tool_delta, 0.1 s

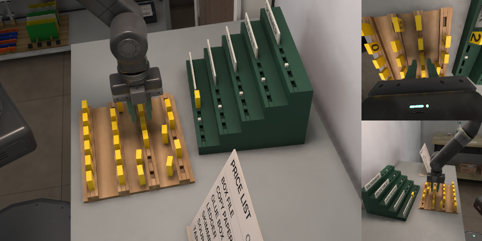R -146 826 824, -1 100 0, 98 1 18, 26. Base. Camera 901, -5 72 69, 100 6 0

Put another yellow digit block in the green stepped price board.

R500501510500500499500
